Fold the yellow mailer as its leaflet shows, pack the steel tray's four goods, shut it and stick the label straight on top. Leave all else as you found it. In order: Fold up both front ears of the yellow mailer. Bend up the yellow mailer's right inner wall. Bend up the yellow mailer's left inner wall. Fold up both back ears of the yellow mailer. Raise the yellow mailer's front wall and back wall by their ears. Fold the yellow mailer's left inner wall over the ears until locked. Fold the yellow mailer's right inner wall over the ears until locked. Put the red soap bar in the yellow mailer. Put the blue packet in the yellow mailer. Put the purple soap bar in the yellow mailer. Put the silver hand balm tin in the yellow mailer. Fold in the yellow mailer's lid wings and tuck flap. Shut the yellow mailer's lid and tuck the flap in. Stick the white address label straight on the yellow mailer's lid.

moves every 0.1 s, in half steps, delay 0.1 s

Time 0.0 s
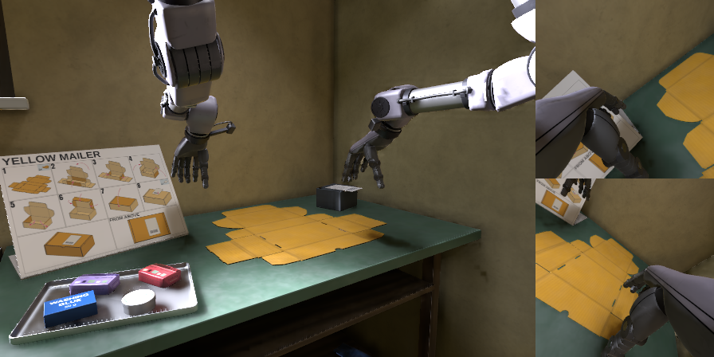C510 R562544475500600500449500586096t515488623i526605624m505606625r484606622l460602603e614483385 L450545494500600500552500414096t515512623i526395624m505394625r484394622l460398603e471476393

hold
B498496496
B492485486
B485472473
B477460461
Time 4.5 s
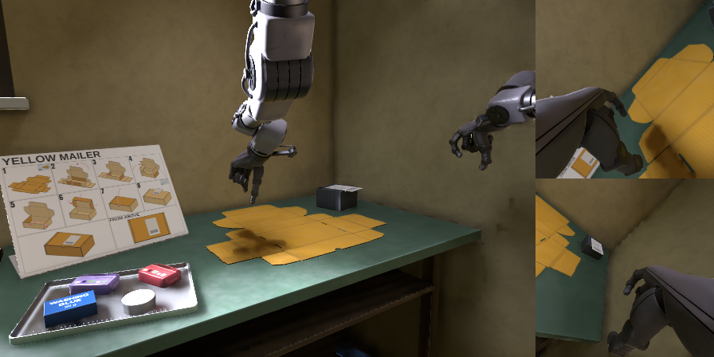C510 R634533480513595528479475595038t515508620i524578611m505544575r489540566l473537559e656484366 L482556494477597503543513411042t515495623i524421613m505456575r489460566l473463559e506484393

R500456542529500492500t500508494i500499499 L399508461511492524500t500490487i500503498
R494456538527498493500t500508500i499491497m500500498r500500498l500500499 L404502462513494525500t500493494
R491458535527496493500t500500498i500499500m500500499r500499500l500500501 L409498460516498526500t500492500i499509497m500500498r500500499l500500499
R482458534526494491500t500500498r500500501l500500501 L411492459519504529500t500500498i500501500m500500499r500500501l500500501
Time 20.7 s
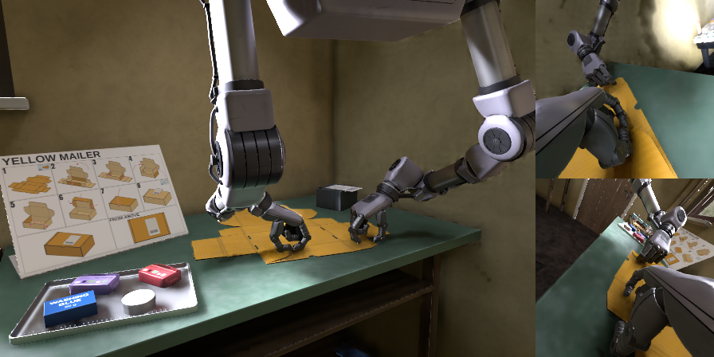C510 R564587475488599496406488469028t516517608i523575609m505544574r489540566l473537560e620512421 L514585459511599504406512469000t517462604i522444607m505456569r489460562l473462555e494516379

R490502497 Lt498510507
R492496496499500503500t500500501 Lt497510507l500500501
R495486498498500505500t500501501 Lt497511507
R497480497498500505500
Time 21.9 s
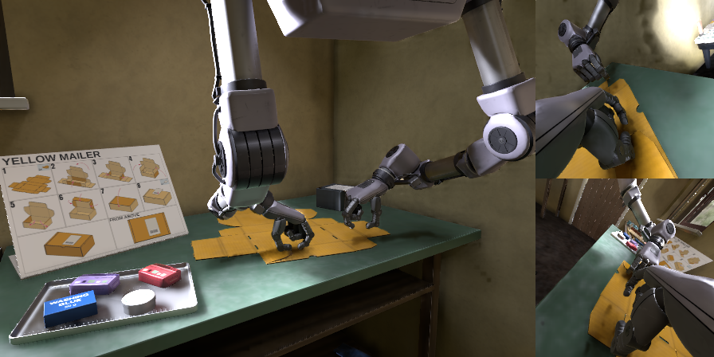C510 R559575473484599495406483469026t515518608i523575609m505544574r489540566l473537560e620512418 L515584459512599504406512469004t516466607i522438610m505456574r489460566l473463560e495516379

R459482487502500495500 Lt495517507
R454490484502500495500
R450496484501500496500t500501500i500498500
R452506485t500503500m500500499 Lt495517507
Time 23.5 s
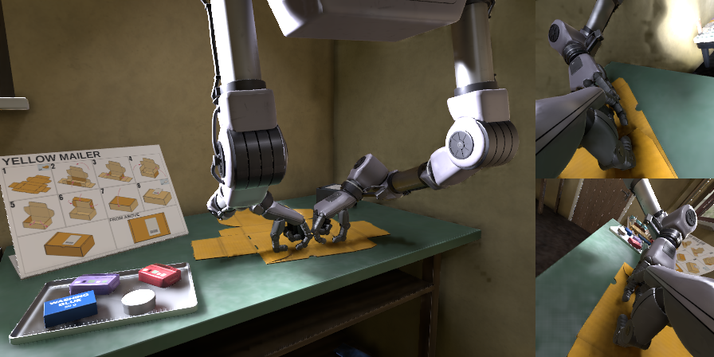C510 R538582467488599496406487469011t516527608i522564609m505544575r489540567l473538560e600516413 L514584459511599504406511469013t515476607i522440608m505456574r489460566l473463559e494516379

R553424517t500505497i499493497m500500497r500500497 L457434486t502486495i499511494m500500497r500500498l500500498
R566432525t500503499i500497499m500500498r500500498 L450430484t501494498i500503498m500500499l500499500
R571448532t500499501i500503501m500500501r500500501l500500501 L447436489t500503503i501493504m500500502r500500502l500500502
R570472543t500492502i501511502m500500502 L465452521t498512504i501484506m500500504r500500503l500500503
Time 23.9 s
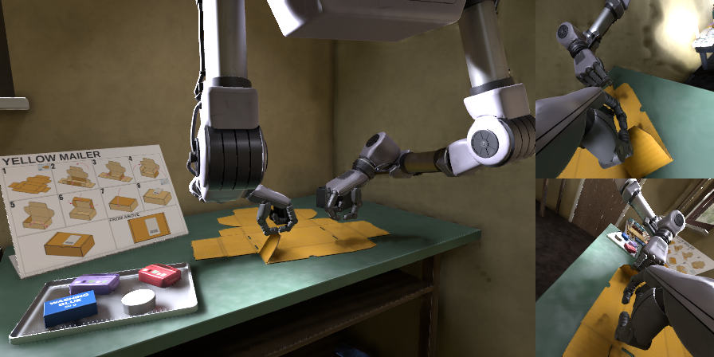C510 R548568470488599496406488469004t516532606i522558607m505544572r489540564l473538558e612514414 L505571456512599504406512469000t517462604i521450603m505456570r489460563l473462556e486515373

R569494552t500497502i501505502 L487466558t499515504i502482505
R568512565t500496501i501505501 L510486581
R560522574t500495500i501505500 L521504582t500501501i500499501
R553528579t500491500i501509500 L525520572t500501500i500499500
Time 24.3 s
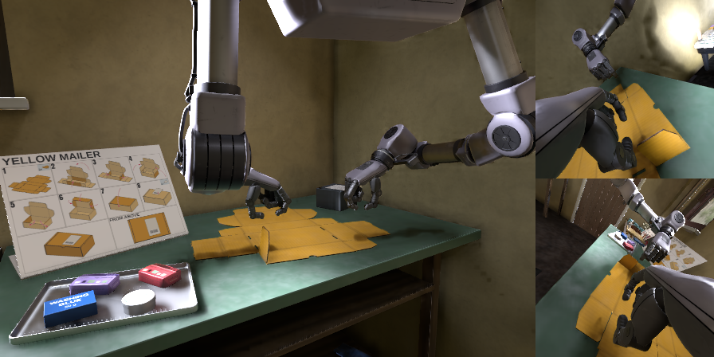C510 R563565481488599496406487469013t516527609i523566609m505544574r489540566l473538559e626510425 L501564465512599504406512469018t516476608i523431609m505456574r489460566l473462559e482517382

R550532580t500493501 L527534563t500504499i501496500
R549538578t500496500 L525550553t500507500i501493500
R545544573i500501500 L522558543
R533548552 L511556524
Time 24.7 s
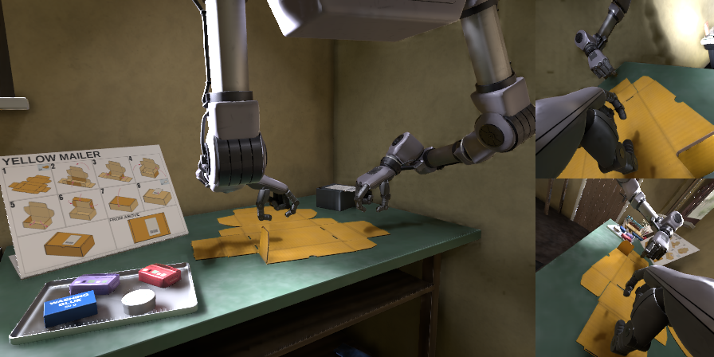C510 R574572498488599496406487469026t516519609i523575609m505544574r489540566l473538559e627509440 L507571479512599503406512469023t516480608i523427609m505456574r489460566l473462559e488518397

R520550531 L503550508
R508534510 L499530498
R503514503 L499512498
hold
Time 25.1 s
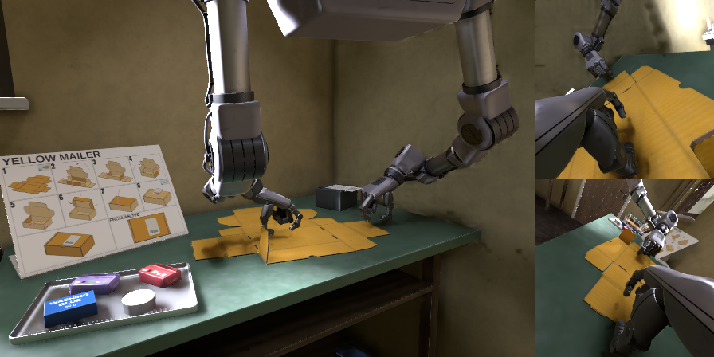C510 R579581506488599496406487469026t516518608i523575609m505544574r489540566l473538559e623509448 L508581483512599503406512469026t516482609i523425609m505456574r489460566l473462559e488517401

hold
hold
hold
hold
R491500474 L499516503500504500500
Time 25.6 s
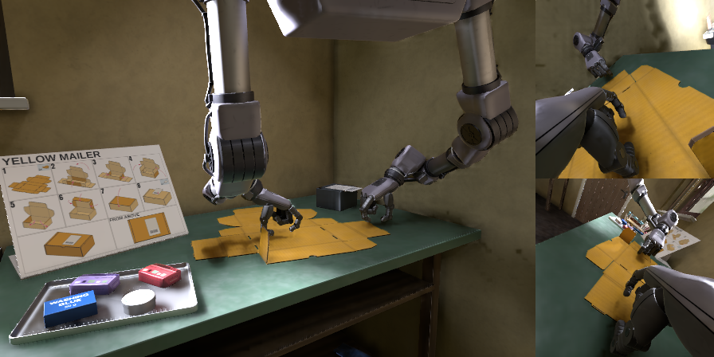C510 R579582506488599496406488469026t516518608i523575609m505544574r489540566l473538559e623509448 L508581483512599504406512469026t516482609i523425609m505456574r489460566l473462559e488517401

R479500446 L497530503500506500500
R470502422500502500500 L496532501
R466502410 L497526499
R466500404500504500500 L500516500
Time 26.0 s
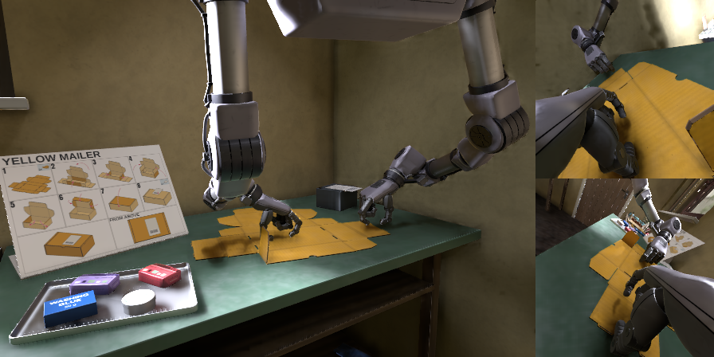C510 R576582496489599497405488470026t516518608i523575609m505544574r489540566l473538559e624510439 L508586483512599503405512471026t516482609i523425609m505456574r489460566l473462559e486517404

R468502410
R473508429 L503512497500502500500t498502502
R474516452
R479524476 Lt498502503
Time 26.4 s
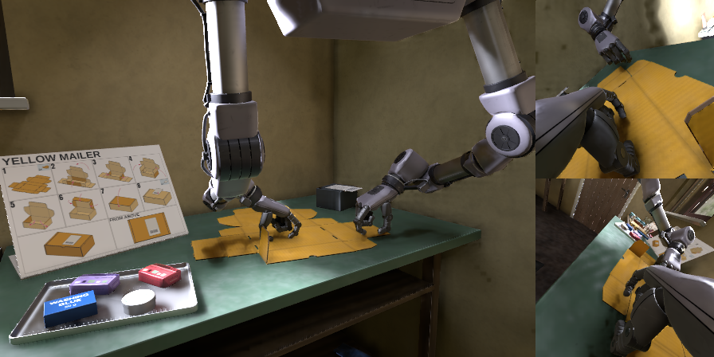C510 R568583478489599497405488472026t516518608i523575609m505544574r489540566l473538559e624511422 L507587483511599503405511472025t517481607i523425609m505456574r489460566l473462559e486517405

R481526488
R481518494 Lt497503503
R481506494
R485504495 Lt496503503
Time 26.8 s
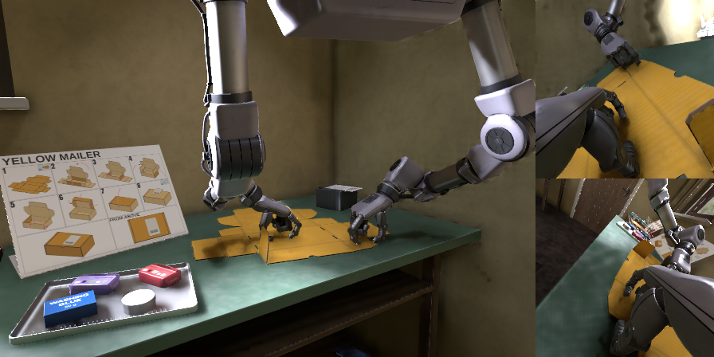C510 R564587474489599497405488472026t516518608i523575609m505544574r489540566l473538559e620512420 L508587483510599503405511472025t517481607i523425609m505456574r489460566l473462559e487517404

R490504495499502503500 Lt496502504
hold
R492504496t499502500
Rt499503500
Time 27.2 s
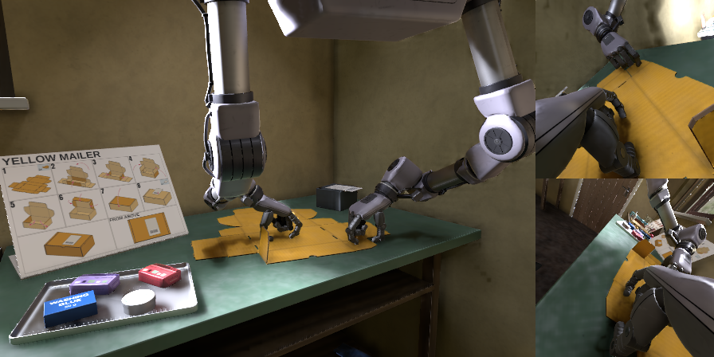C510 R563587474489599497405489472028t516516609i523575609m505544574r489540566l473538559e619513419 L508586483510599503405510472027t516483608i523425609m505456574r489460566l473462559e487517404

hold
Lt495501504
R492496496499500504500t499505500
R492486496498500507500
R493480498t500507499
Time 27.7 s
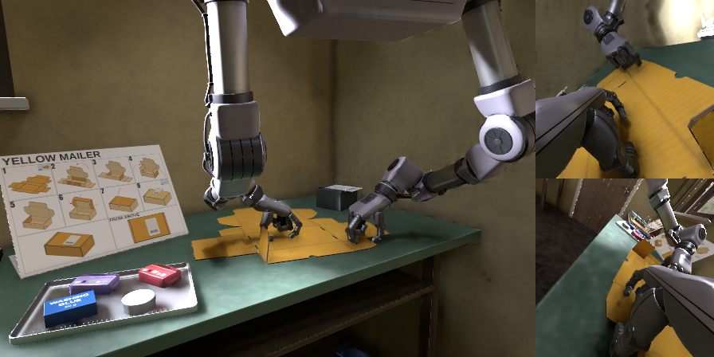C510 R562586474489599497405488472030t515515609i523575609m505544574r489540566l473538559e619513419 L508586483510599503405510472026t516482608i523425609m505456574r489460566l473462559e487517404

R491476499498500505500
R489474498498500505500t501509498 Lt495502503
R486472496498500505500
R481470494t501510497 L499514498
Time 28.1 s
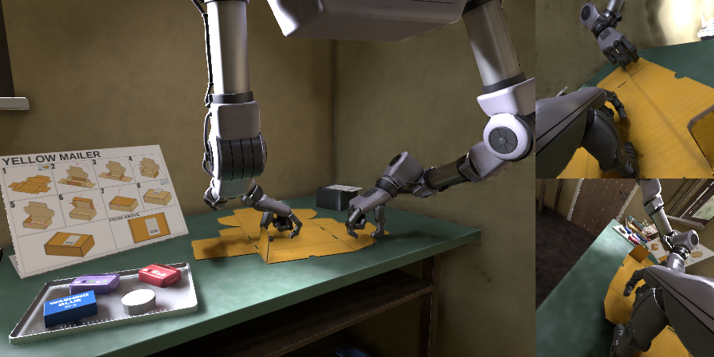C510 R562582473485599496405485472030t515514610i523575609m505544574r489540566l473538559e620512418 L508586483510599503405510471026t516482608i523425609m505456574r489460566l473462559e487517404

R476470493t501511497
R469472492t501511497
R462476490t501510498
R455480486500500500500t501510499
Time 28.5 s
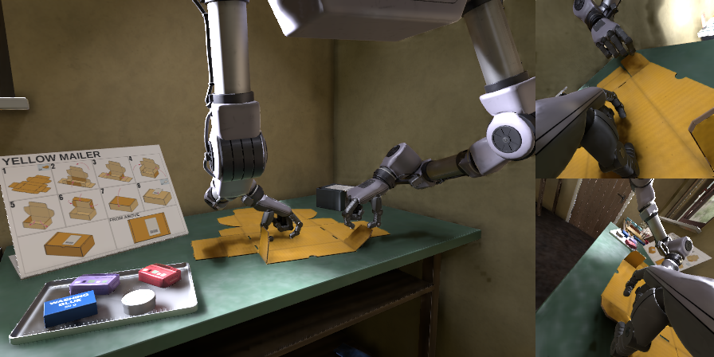C510 R559575473485599496405484472027t515517608i523575609m505544574r489540566l473538559e621512417 L508586483510599503405510471028t515483608i523425609m505456574r489460566l473462559e487517404

R450488484501500496500 Lt496500503
R447498483501500496500
R445508481499500498500t500501502i500498500 Lt496500503
R452516483t500496502
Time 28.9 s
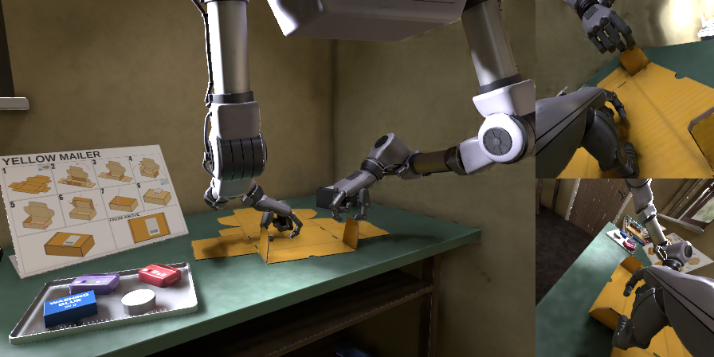C510 R550570470488599497405488472018t516526606i523575609m505544574r489540566l473538559e614513413 L508586483510599503405510471026t516482608i523425609m505456574r489460566l473462559e487517404

R462514490500498500500t500495502
R474516492t500497501
R477518495t500503500i500496499m500500499r500500499l500500499 Lt496503503
R482520496t500504499m500500498r500500498
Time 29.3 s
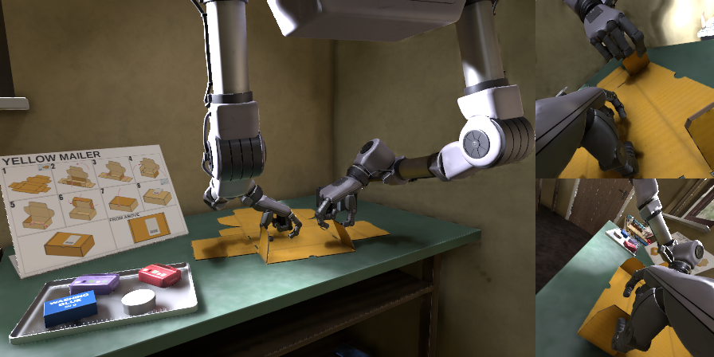C510 R541574467488599497405488472022t516521608i523573609m505544574r489540566l473538559e604515411 L508586483510599503405510471025t515481608i523425609m505456574r489460566l473462559e487517404

R486520496t500505499i500496499l500500498
R488524496m500500498r500500498 Lt496503503
R489528498t500503500i500498500
R490532497t500502500
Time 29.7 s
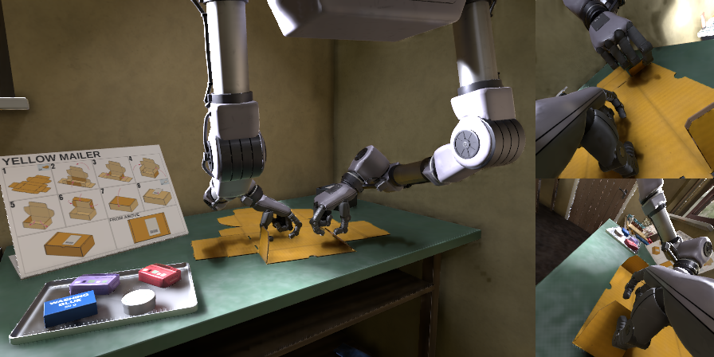C510 R537579466488599497405488472016t516525607i523569608m505544572r489540564l473538558e600515411 L508586483510599503405510471025t515481608i523425609m505456574r489460566l473462559e487517404

R495528498t500502500i500497500m500500499r500501499l500501499
R507498502t500503499i500497499m500500499
R522460507t500504499i500496499m500500499
R541434513t500505499i500496499m500500499l500500499
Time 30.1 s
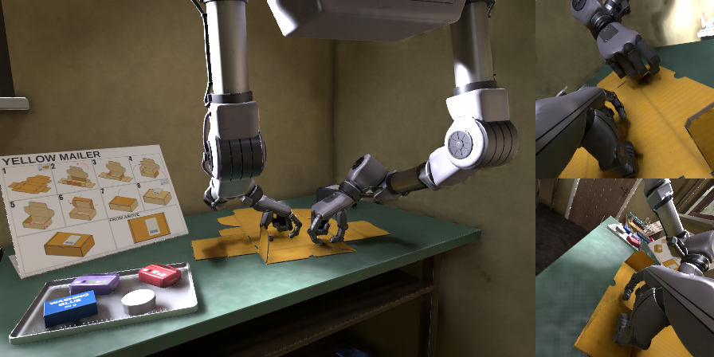C510 R536583466488599497405488472011t516529607i523566608m505544571r489541562l473538557e599516411 L508586483510599503405510471025t515481608i523425609m505456574r489460566l473462559e487517404

R555426517i500496499
R566430525t500501500i500499500m500500501l500499500 Lt497504503
R570448530t499496502i500503502m500500503r500499502l500499502
R576470541t500489502i501509502m500500504r500499504l500499504
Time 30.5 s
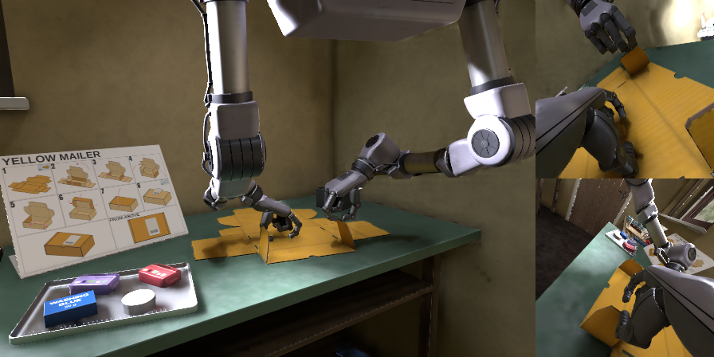C510 R547568469488599497405488472004t516533606i522562607m505544570r489541562l473538556e611514413 L508586483510599503405510472025t515481608i523425609m505456574r489460566l473462559e487517404

R572494549t499495502i500503502l500500503
R566512561t500495501i500504501
R561522570t500495500i501505500
R558528579t500492501i501507500
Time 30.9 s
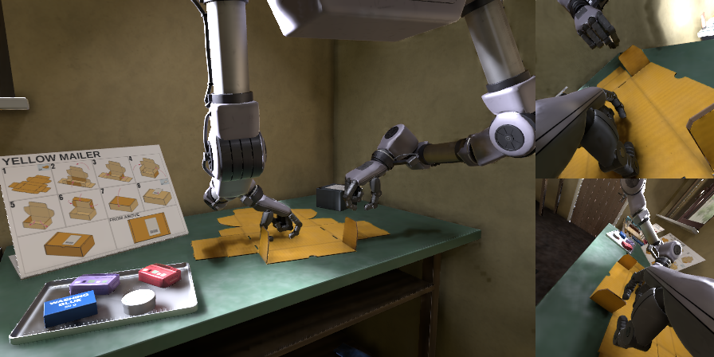C510 R562565479488599496405487472015t515526609i523567610m505544574r489540566l473537559e626510423 L508586483510599503405510472026t516482608i523425609m505456574r489460566l473462559e487517404

R554532581 Lt497503502
R551538577t500497500
R550544574i500501500
R536548555
